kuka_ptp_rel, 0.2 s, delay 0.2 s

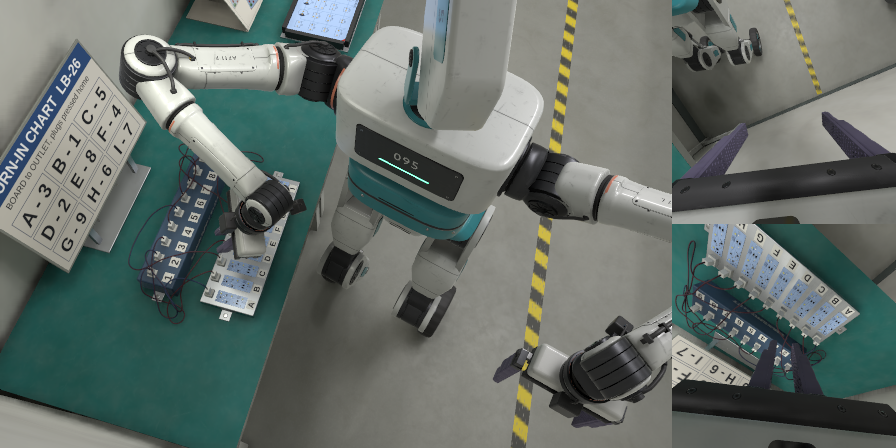R joints 119 41 -117 128 -89 97 -52, 373 -272 156, 13 -46 -88, 75 63 -22, 25. L joints -10 117 24 112 119 -90 30, 363 376 259, 0 0 -100, 0 100 0, 128. Torso joints 341. Base. Camera 646 137 1183, -37 -20 -91, -51 86 2

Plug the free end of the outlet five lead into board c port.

R: PTP_REL {A1 4.94, A2 12.88, A3 4.65, A4 1.66, A5 2.86, A6 0.23, A7 -21.23}
